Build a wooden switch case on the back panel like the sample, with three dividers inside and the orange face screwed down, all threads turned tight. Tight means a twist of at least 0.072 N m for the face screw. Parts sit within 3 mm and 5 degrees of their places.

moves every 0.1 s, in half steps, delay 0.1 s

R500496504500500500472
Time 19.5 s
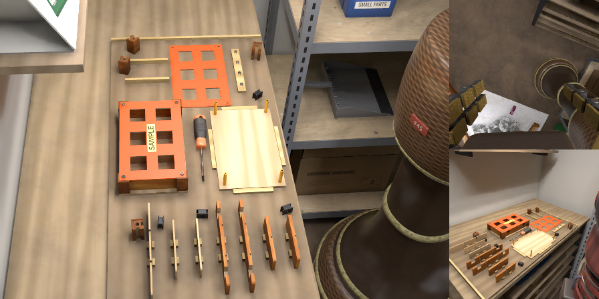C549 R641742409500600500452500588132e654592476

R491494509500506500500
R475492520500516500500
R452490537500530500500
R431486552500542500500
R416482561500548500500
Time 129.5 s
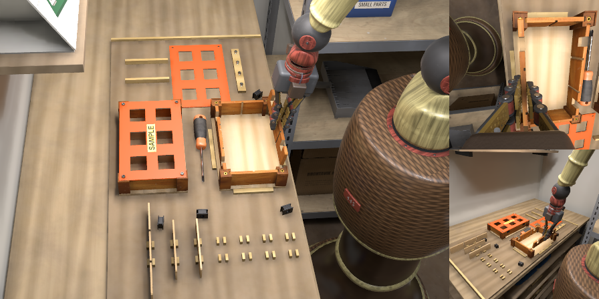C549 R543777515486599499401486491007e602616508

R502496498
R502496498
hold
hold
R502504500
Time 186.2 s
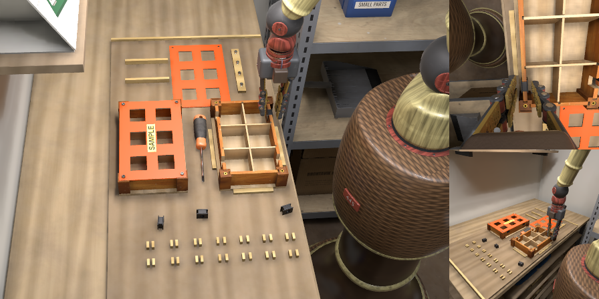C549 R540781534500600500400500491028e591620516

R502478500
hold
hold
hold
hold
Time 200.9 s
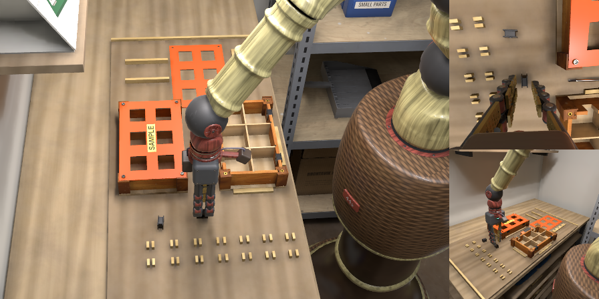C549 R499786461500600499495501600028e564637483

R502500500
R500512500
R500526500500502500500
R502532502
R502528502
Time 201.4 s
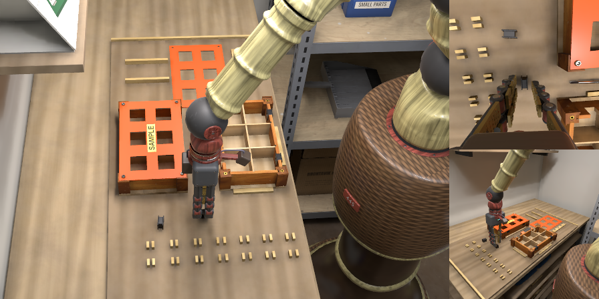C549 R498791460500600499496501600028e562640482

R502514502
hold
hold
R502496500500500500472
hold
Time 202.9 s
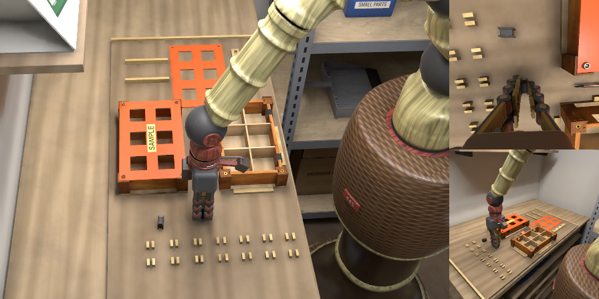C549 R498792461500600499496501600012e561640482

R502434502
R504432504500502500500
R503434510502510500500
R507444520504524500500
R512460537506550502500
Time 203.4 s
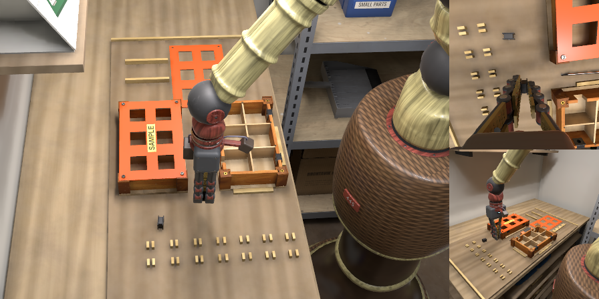C549 R499774464499600501510499600012e570631485

R517476553508574505500
R522488562508584505500
R522492564510586503500
R522494564512586501500
R520496561512586499500
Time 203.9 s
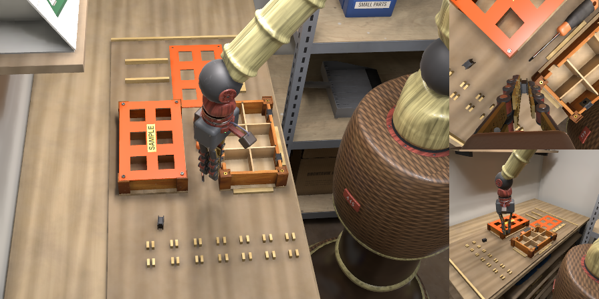C549 R504772478500600509572494569012e575627490

R520498559510584499500
R518500557510580497500
R517508545508564497500
R512518531506544498500
R507528516502522500500
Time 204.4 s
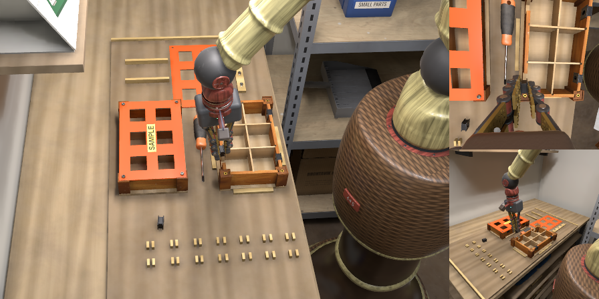C549 R509774492510599513599488511012e573629494

R506530506
R504516502
R502502500
hold
hold
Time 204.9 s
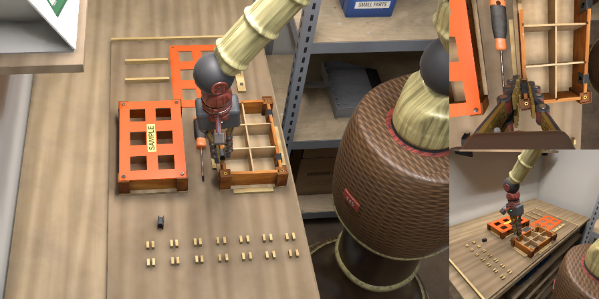C549 R509779493510599513599489508012e570631494

hold
hold
R502496498
R502496498
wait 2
R502502500
R504508502
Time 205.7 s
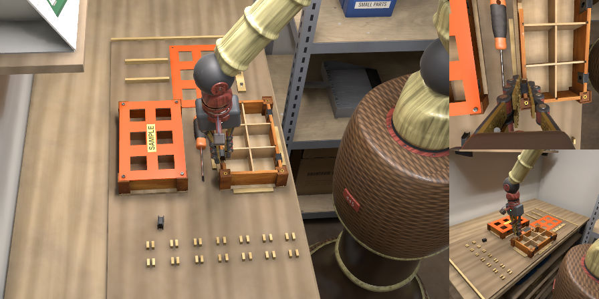C549 R509779492510599513599489508012e570631494

R504508502
R504504500
R506502500
R508502501
R506500498498500502500
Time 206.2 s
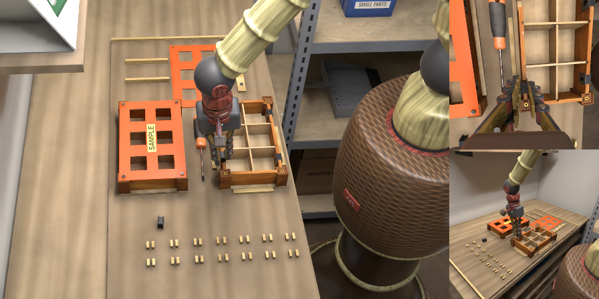C549 R509781492510599513599489508012e569632494

R504500496496500504500
R504500500492500507500
R502500504487500511500
R504500506485500513500
R504500504485500513500
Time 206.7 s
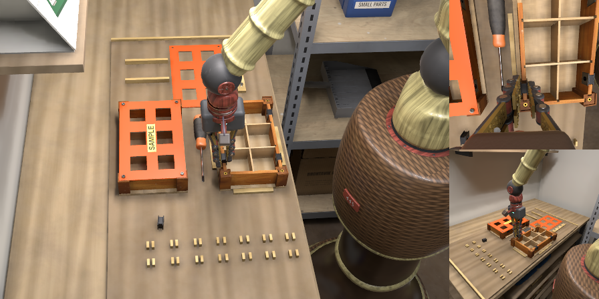C549 R510782493503600504600497509012e573630497

R504500502
hold
R500498498500500500500
hold
hold
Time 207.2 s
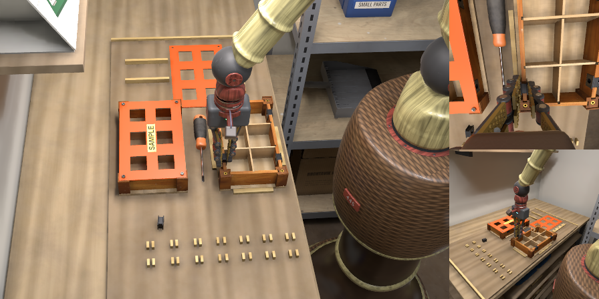C549 R510782493499600501600501509012e574630499

R504502500
R504508500498500500500
R504510500
R502508500
R502506500
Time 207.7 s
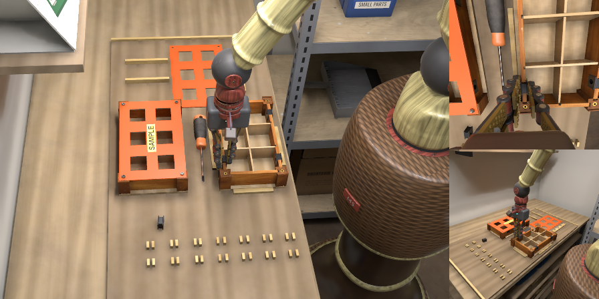C549 R510785493500600500600500509012e573631499

R502502500
R502500500
hold
hold
R502500500500500500515
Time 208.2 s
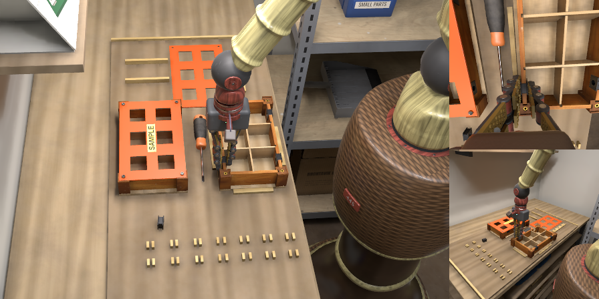C549 R510785493500600500600500509012e572631499

hold
hold
hold
hold
hold
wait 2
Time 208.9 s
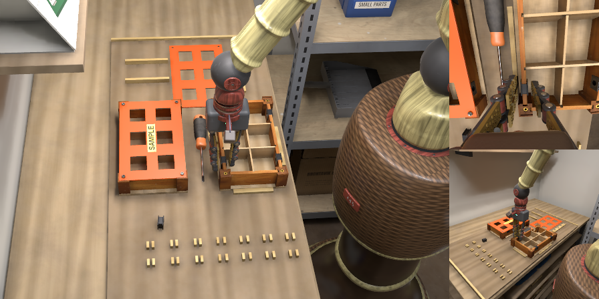C549 R510786493500600500600500509028e572631499

R504486500
R502470500
R502460500
R504460500
R504470500
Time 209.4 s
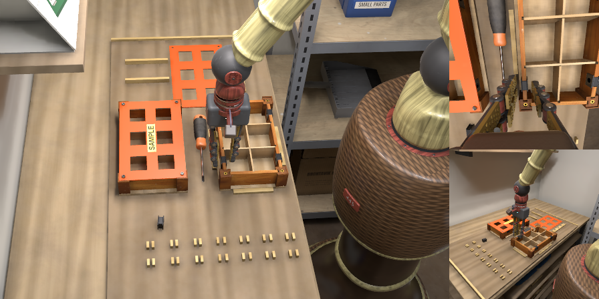C549 R510779493499600500600501509028e577628499

hold
R500496500
hold
hold
R489486483
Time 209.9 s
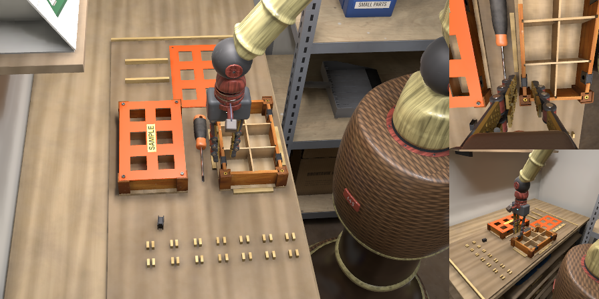C549 R510777493500600500600500509028e577627499

R472476464500502502500
R454468443500504500500
R440468430500506500500
R429472419500508500500
R427486417500508500500
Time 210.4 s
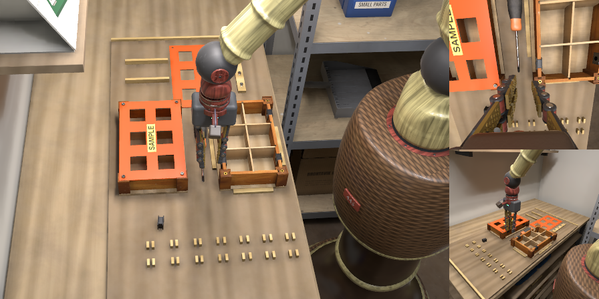C549 R498771479499600500600501505028e571629492

R427510417498506502500
R433532422498506502500
R440548430498506502500
R450554441498506502500
R466550462
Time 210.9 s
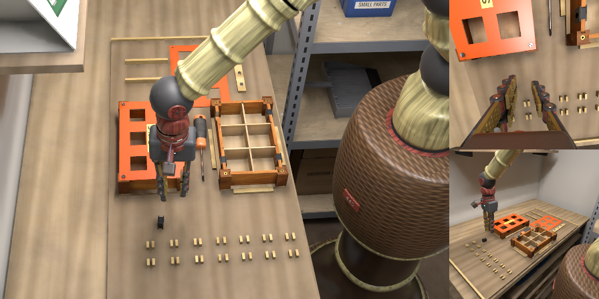C549 R479779458500600500600500499028e555643481

R483538481
R496520494
hold
R502496502
hold
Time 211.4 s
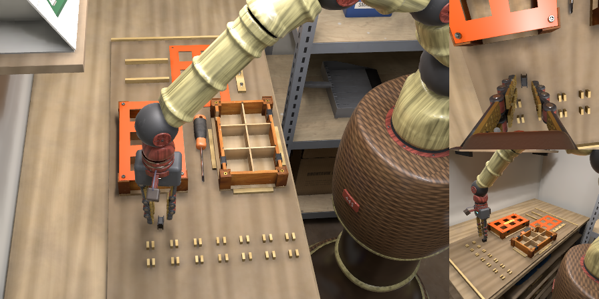C549 R475786454499600500600501498028e552647479

hold
hold
R502512500
R502528502
R502534502
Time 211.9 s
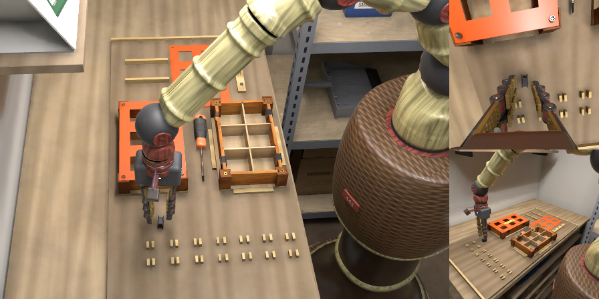C549 R475788454499600500600500498028e550649479

R500526500
R502514500
hold
hold
R502496502500498500472
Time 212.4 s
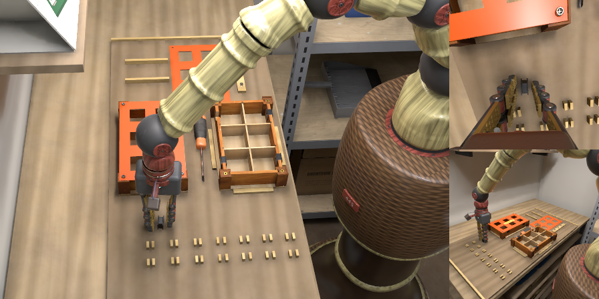C549 R475793454499600500600501498028e549651478

hold
hold
hold
R502496500
hold
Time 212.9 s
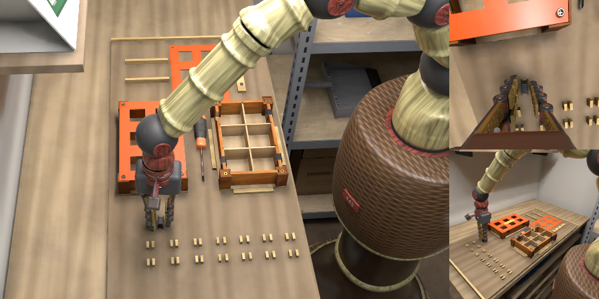C549 R475793454500600500600500499013e549652478

hold
hold
hold
hold
R502474500
R502450500
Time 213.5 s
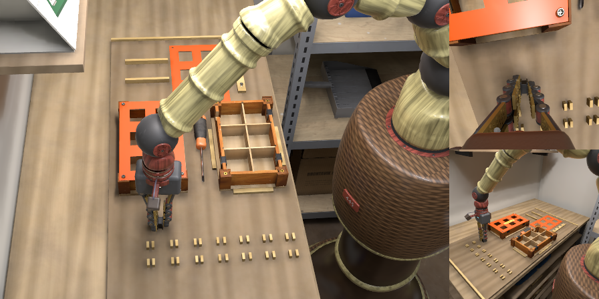C549 R475793454500600500600500499012e549651478

R502432500
R504428504
R509432517502500498500
R516442535
R526458564504498496500
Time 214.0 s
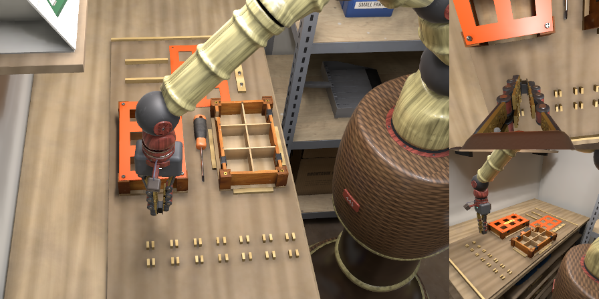C549 R476776456500600500600500499012e557640482

R536472590504496494500
R541484605504496494500
R541486607506496494500
R543490607506496494500
R543492605506496494500
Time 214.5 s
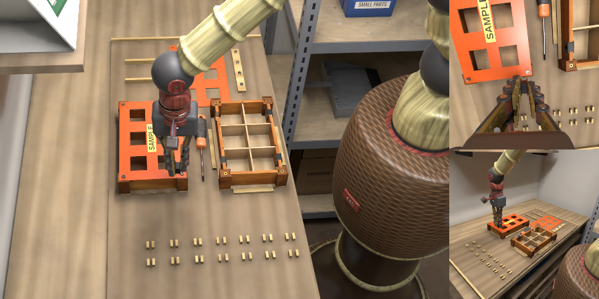C549 R486770481503600503600497502012e564633494

R543496605508496495500
R543498605508496495500
R543502605506496494500
R543502605506496496500
R542504601508496497500
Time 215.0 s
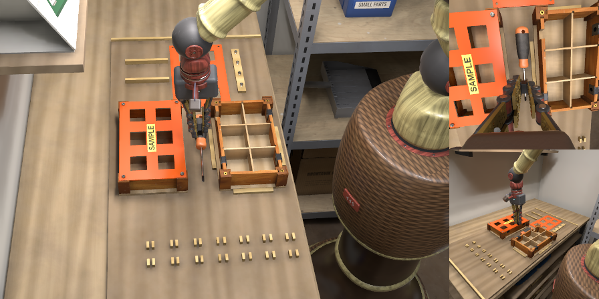C549 R498770510508599508600492505012e570629505

R538506593508496497500
R530514570506496496500
R521524545504498496500
R511530523
R505530508
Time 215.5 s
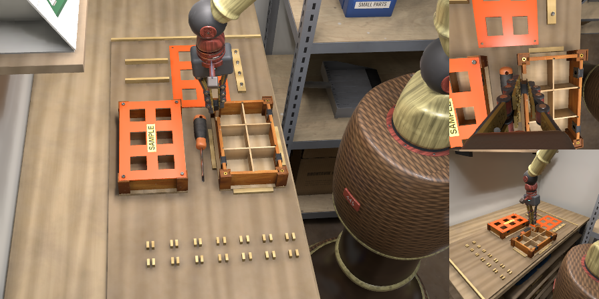C549 R505775529510599512599489508012e569631511

R504518502
hold
hold
hold
hold
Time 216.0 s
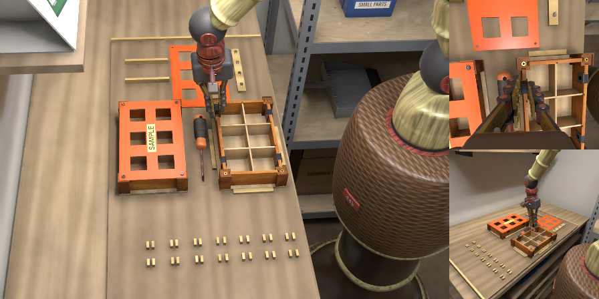C549 R506779530510599513599489508012e568632512

hold
R502502498
R502506498500498500500
R504506498
R504504498
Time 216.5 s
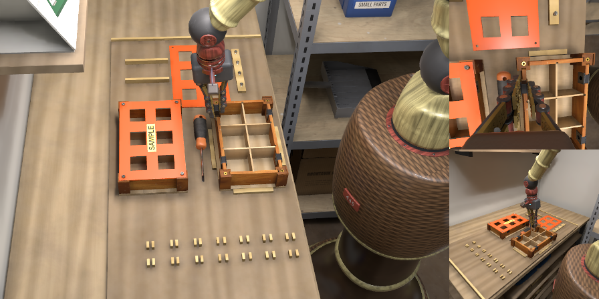C549 R505780530510599513599488508012e567633512

R506502500
R508502501
R508504499498500502500
R506504496496500506500
R506506496492500507500
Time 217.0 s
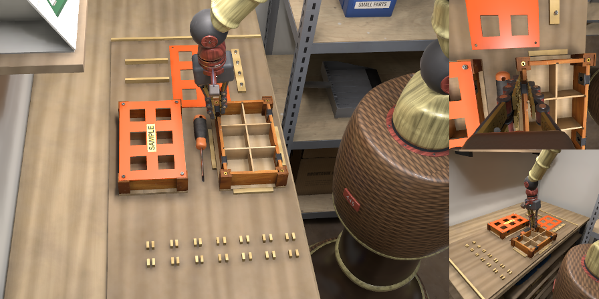C549 R506780530509599512599490509012e568632512

R506508500487500511500
R506510502485502513500
R508512503487502511500
R506512500494500508500
hold
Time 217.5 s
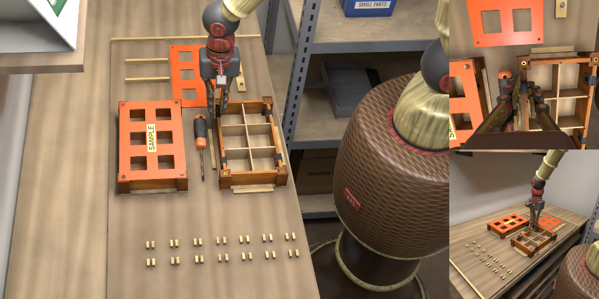C549 R506781530500600500600500509012e572631516

hold
hold
hold
hold
R506492498
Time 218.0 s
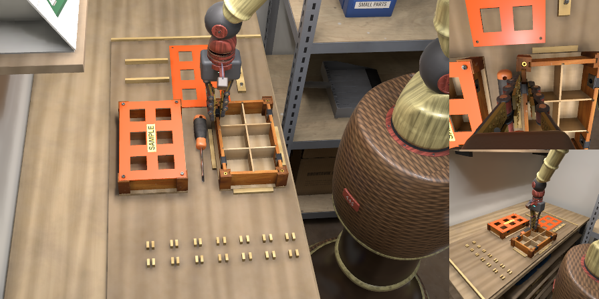C549 R506782530499600500600501509012e572631516

R506492498
R506494500
R504496500
hold
hold
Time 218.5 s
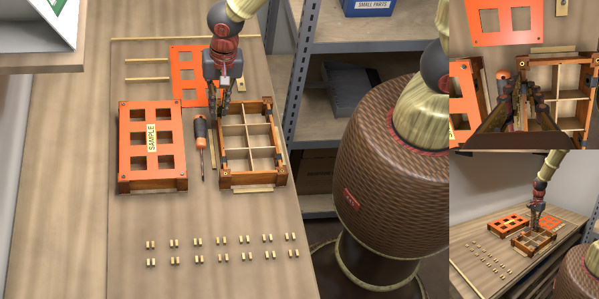C549 R507782530499600500600501509012e572631516

R500506498
R500512498498500500500
R500514498
R502508500
R504504500
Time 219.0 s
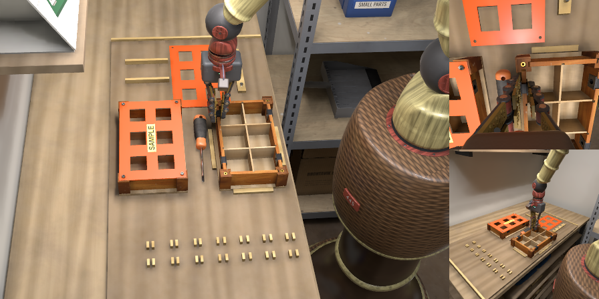C549 R507785530500600500600501509012e570633517

R504502500
hold
hold
R502500498500500500515
hold
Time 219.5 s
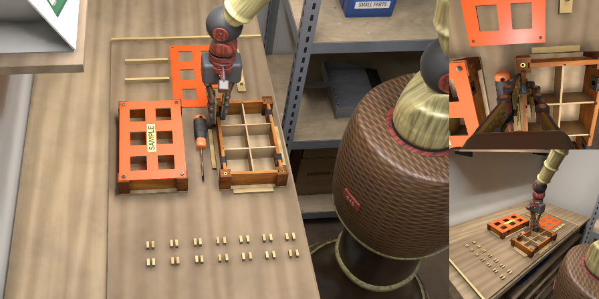C549 R507785530499600500600501509012e570633517

hold
hold
hold
hold
R504486500
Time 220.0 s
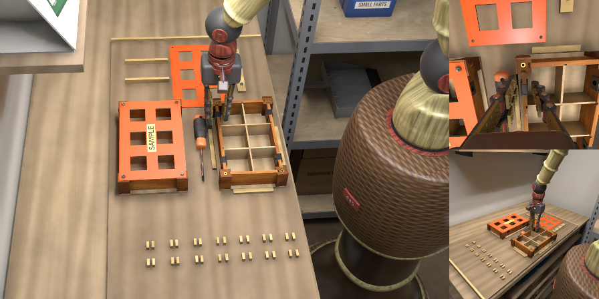C549 R507786530499600500600501509028e570633517

R504470500
R502460500
R502460498
R502470498
R502484500
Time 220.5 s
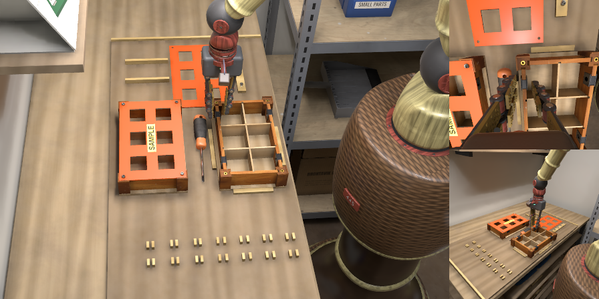C549 R507778530499600500600501509028e574629516

hold
hold
hold
hold
hold
R502498498
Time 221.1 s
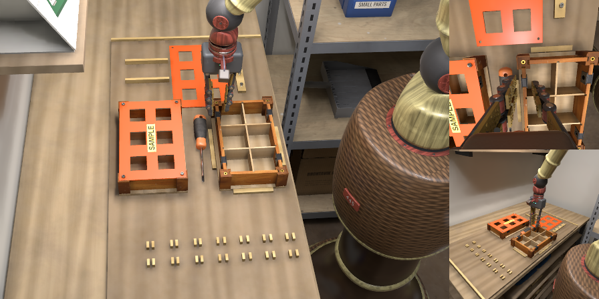C549 R507778530499600500600501509028e574629516

R500500498
hold
hold
hold
R497486516500500500540
